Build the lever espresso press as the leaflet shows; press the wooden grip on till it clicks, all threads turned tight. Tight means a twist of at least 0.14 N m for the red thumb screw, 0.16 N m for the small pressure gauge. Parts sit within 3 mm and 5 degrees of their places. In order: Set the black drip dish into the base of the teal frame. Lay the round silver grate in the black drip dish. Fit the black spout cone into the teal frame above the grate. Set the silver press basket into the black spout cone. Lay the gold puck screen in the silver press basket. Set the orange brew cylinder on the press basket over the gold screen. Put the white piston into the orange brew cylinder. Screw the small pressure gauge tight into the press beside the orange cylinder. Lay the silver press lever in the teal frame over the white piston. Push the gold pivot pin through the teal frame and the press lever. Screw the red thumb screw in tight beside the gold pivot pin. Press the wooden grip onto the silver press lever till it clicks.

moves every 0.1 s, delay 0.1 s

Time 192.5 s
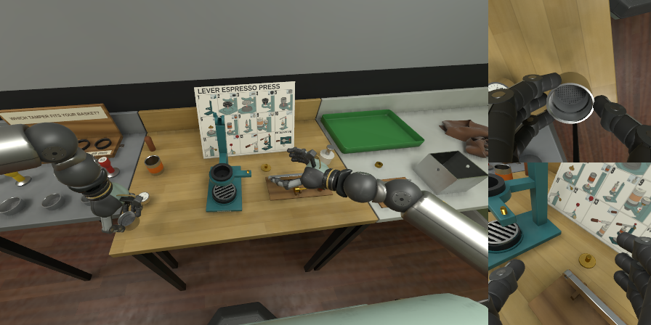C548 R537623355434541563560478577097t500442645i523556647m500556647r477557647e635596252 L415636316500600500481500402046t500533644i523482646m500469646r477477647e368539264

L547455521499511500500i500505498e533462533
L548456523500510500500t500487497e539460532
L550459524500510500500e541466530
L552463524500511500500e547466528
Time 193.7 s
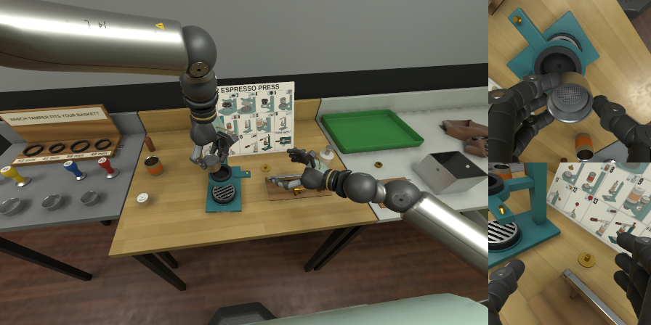C548 R536624355434541563560478577097t500442645i523556647m500556647r477557647e634596251 L480607346500600500435499424046t500533645i523482646m500469646r477477647e424511298

L507507502500505499500e510505504
Le503502501
L498499498501500500500
hold
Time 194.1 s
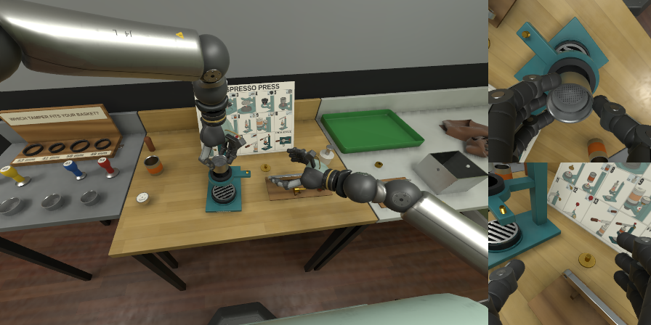C548 R536624355434541563560478577097t500442645i523556647m500556647r477557647e634596252 L484609348500600499431500427046t500533645i523482646m500469646r477477647e430513300

hold
hold
hold
hold
L498499498
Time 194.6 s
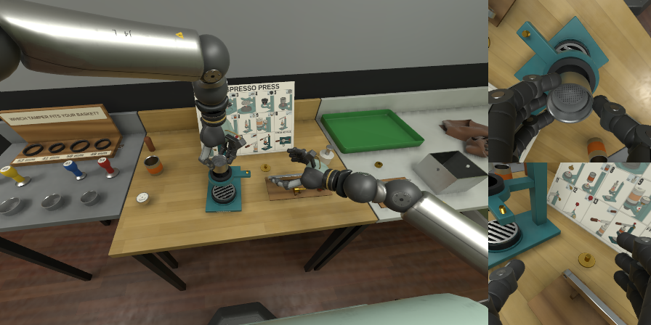C548 R536624355434541563560478577097t500442645i523556647m500556647r477557647e634596252 L484609348500600500431500427046t500533645i523482646m500469646r477477647e429513300

hold
hold
hold
L499506498500500499500
L500513498
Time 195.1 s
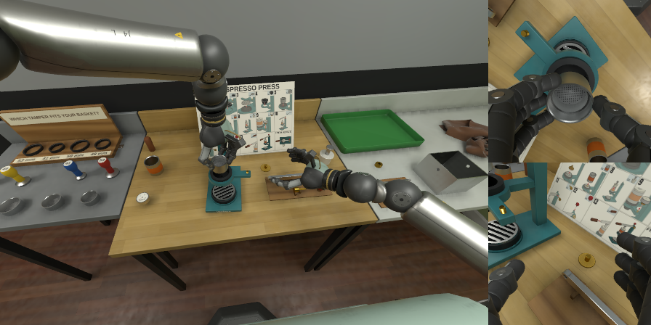C548 R536624355434541563560478577097t500442645i523556647m500556647r477557647e634596252 L484609347500600500431500427046t500533645i523482646m500469646r477477647e429513300

L499515498
L499512499
L499511499
L500510499
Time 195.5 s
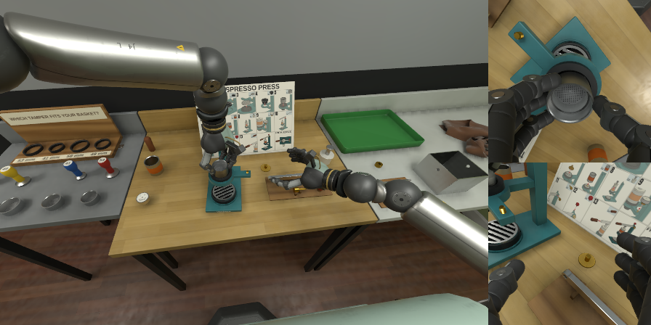C548 R536624355434541563560478577097t500442645i523556647m500556647r477557647e634596252 L484615347501600500431500427046t500533645i523482646m500469646r477477647e428517302

L500508498
L499506498
hold
hold
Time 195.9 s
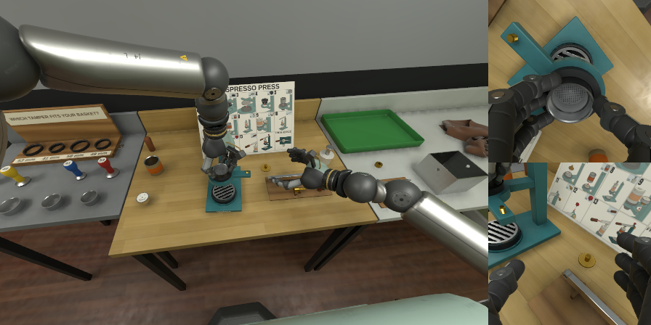C548 R536624355434541563560478577097t500442645i523556647m500556647r477557647e634596252 L484619347501600500431500427046t500533645i523482646m500469646r477477647e429519303

L499500499
Rt500497501i500508500m500503501r500507500
Rt500491502i500520497m500509501r500520497
Rt500488501i500533491m500514500r500533491
Rt500489500i500533487m500514499r500534487
